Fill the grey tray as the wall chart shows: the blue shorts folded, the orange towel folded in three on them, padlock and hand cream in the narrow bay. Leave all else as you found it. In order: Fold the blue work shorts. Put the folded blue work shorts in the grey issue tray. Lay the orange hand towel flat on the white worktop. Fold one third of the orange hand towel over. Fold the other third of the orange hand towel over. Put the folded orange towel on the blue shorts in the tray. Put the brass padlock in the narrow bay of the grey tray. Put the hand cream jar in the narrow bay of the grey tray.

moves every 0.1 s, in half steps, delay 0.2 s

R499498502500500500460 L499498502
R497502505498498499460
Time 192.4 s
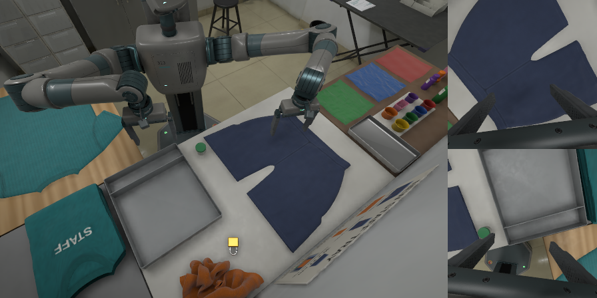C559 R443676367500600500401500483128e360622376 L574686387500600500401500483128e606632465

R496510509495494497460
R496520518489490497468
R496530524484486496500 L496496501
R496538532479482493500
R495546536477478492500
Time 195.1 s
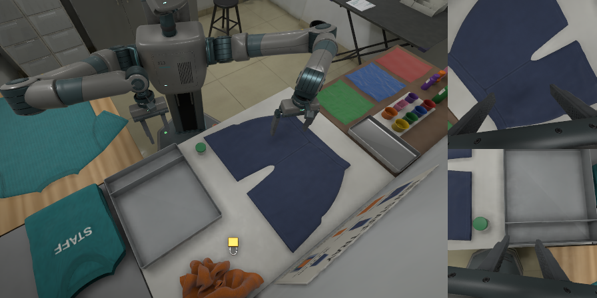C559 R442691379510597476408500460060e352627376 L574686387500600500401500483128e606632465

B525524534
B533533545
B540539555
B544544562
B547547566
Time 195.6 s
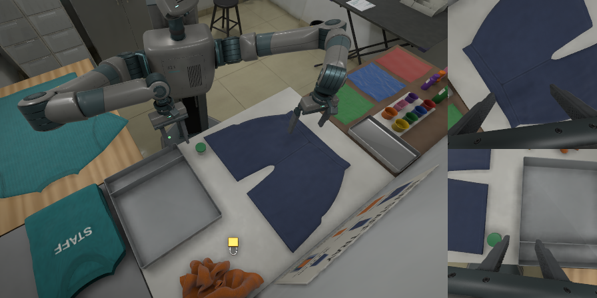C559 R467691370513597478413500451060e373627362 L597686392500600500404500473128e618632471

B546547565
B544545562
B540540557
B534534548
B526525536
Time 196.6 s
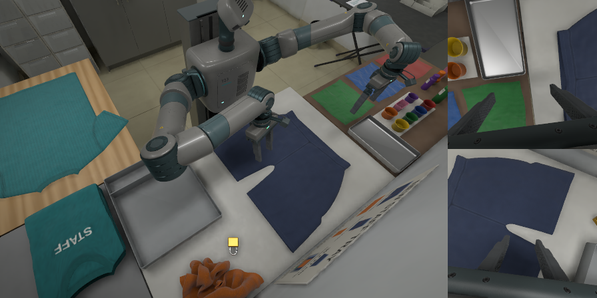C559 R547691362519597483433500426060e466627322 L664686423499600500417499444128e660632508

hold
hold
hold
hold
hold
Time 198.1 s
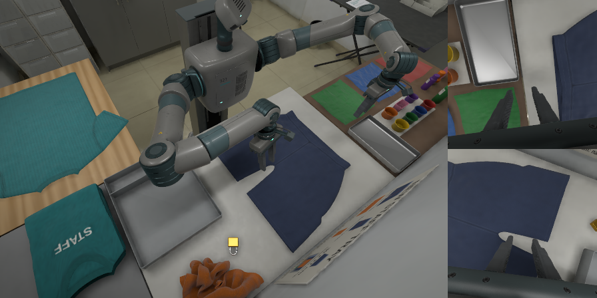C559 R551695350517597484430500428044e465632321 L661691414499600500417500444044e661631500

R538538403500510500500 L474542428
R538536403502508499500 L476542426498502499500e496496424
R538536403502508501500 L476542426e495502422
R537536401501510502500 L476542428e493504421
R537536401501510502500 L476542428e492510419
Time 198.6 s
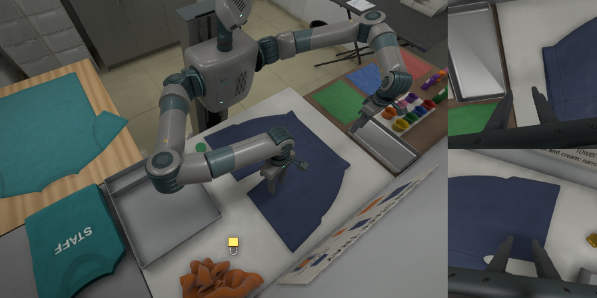C559 R559703329515598484426501433044e467639319 L656701399500600500417500444044e661631486

R539536400500510500500 L476542428
R540536402500508500500 L476542428
R540536402500510500500 L476542428
R538536403500510500500 L476542428
R538536403501510502500 L476542428
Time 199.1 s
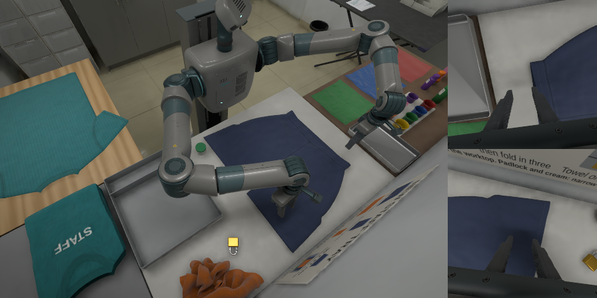C559 R567711309512598485421500438044e473646318 L651710384500600500417500444044e659632470

R535534409500508500500e560524508 L477540432
R533530416500508500500 L479534437
R527522432500506500500 L482528449
R521516449 L486520462
R513508472 L490512478
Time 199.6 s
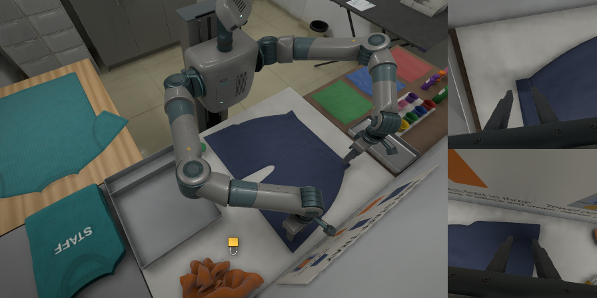C559 R575719289510599486418500443044e484651319 L647718369500600500417500444044e656636455

R507502488498502499500
hold
hold
hold
hold
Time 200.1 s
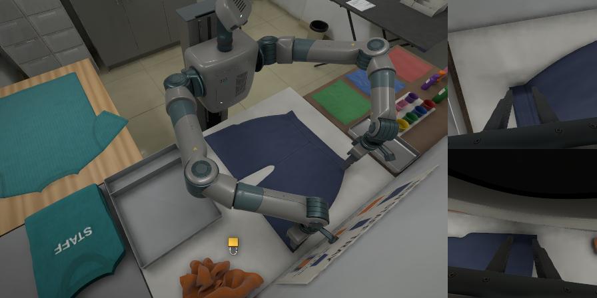C559 R577721284510599486417500445044e489653320 L646721366500600500417500444044e655638449

hold
hold
R499496502 L499496502
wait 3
R499500502
R500510500 L496510501
R502522499 L494522502
R503532497 L492532500
R503536497 L494534500
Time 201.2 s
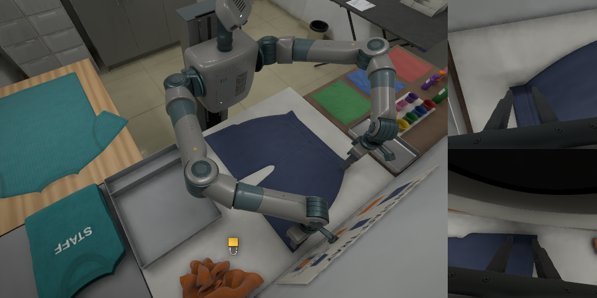C559 R577721284510598485417500445044e489653320 L646721366500600500417500444044e655638450

R501528498 L496526499
R500516500 L496516501
R500508500 L496510501
L498508501
R498506501 L498506501
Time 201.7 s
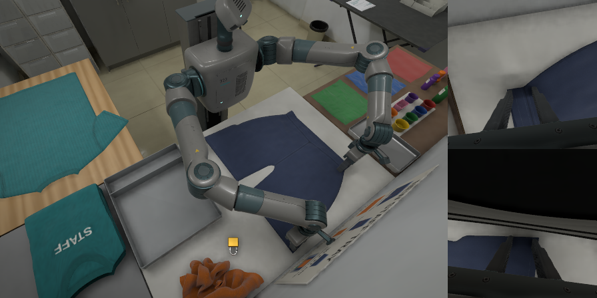C559 R578727283510598485417500445044e491656321 L645727366500600500417500444044e655641449

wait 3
L498504501
hold
hold
R499504502
hold
hold
L498502501
R498506501
hold
hold
R501506502500500500491 L498504501500500500491
R504504505 L493504498
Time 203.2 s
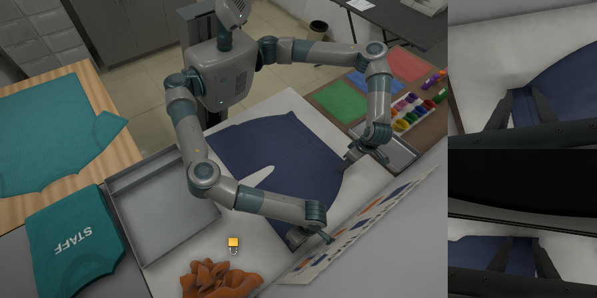C559 R578727283510598485417500445044e491657321 L645727365500600500417500444044e655641448

R506506507500500500491 L491504496500500500491
R508506508500500500491 L488504495
R508506508500500500491 L488504495500500500491
R511506509500500500491 L488504493
R508504508502500499491 L488504493500500500492
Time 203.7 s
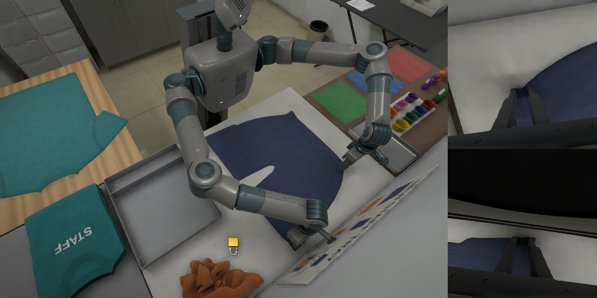C559 R579727284510598485417500445021e492657321 L644727365500600500417500444019e655641447

R508506508502500499492 L488504495
R506506507502500499494 L491504496501500502495
R504506505500500500500
R501506504500500500497 L498506499500500500497
hold
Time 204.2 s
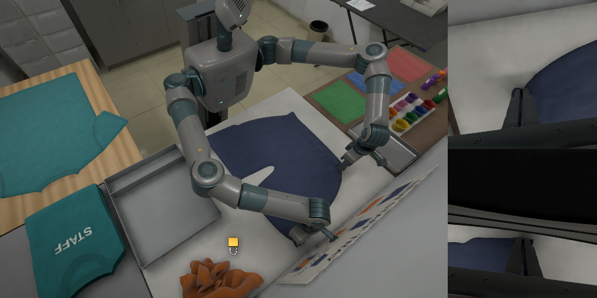C559 R581727285510599486417500445006e494657321 L642727364500600500417500444005e654641446

L498504501
hold
R499504502500500500497
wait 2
R497494505 L497496503498502501500
R494482510 L495488505
R490464515 L494474510
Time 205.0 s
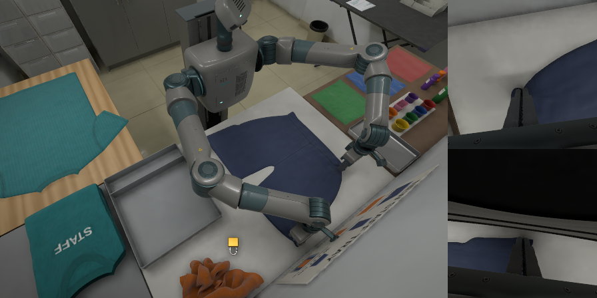C559 R581727285509598485417500445003e494657322 L642727363501600500417501444003e654641446

R485446523 L491460513496500499500
R479432529 L488452518495500497500
R475426536 L486452518495500497500
R471424539 L487456520
R470426541 L486458518498500499500
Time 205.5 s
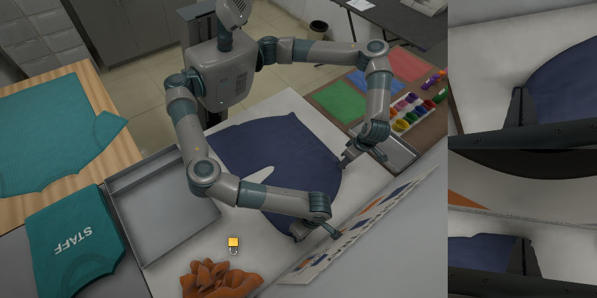C559 R580720288510598485417500445003e490652321 L641722365501600498416500445003e655638449

R468428544 L487460520
R467430546 L487460520
R465430547 L487464520
R466434549 L486464518498500499500
R464434551 L487468520e498480515
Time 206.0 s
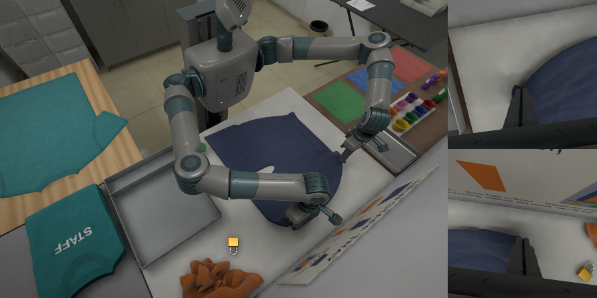C559 R574705297510598485417500445003e483644320 L638714369502600496416500445003e655634454

R462438552 L487470520
R461438554 L487472520
R459442555 L486474518498500499500
R460444557 L486478518
R460448559e471466506 L486480518
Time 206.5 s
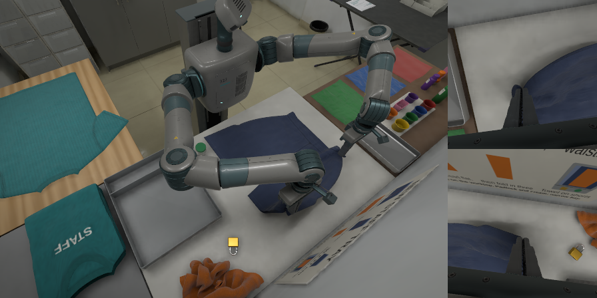C559 R567692307510598485417500445003e476637320 L636707373503600495416499445003e655629458

R460450557 L486486518
R463458554 L488488516
R468466544 L491492513499500498500
R476476534 L492494508
R485484521 L495498505
